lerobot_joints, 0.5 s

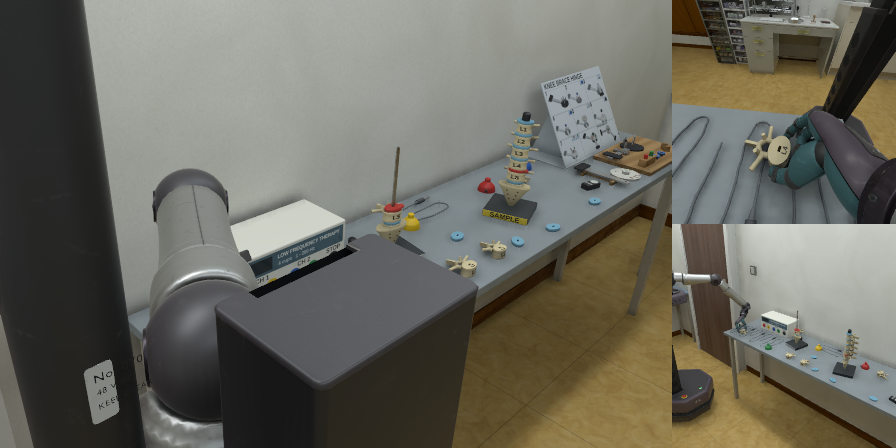R joints 30 95 4 41 140 -81 15, 444 -375 18, -12 -53 -84, -97 22 0, 28, tips 15 17 124, 15 76 125, 6 43 68, -10 40 61, -21 40 55. Torso joints 795. Base. Camera -312 238 817, 62 -63 -46, -70 -71 4
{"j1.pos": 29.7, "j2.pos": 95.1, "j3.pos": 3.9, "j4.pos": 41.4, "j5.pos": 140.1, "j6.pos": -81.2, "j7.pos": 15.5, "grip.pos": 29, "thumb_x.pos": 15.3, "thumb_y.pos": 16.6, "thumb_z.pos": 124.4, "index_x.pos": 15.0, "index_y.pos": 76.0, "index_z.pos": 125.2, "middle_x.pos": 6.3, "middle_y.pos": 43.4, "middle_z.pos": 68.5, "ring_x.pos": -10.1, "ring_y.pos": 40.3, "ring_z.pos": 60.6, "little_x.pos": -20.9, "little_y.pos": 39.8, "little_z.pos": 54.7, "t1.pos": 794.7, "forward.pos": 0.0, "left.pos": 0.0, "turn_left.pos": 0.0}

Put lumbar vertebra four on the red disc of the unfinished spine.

{"j1.pos": 29.7, "j2.pos": 94.0, "j3.pos": 3.9, "j4.pos": 42.7, "j5.pos": 140.0, "j6.pos": -81.1, "j7.pos": 15.6, "grip.pos": 14, "thumb_x.pos": 16.1, "thumb_y.pos": 30.3, "thumb_z.pos": 122.5, "index_x.pos": 16.3, "index_y.pos": 63.1, "index_z.pos": 123.3, "middle_x.pos": 6.3, "middle_y.pos": 43.5, "middle_z.pos": 64.1, "ring_x.pos": -10.0, "ring_y.pos": 41.3, "ring_z.pos": 57.1, "little_x.pos": -21.0, "little_y.pos": 39.8, "little_z.pos": 52.1, "t1.pos": 794.8, "forward.pos": 0.0, "left.pos": -0.1, "turn_left.pos": 0.0}
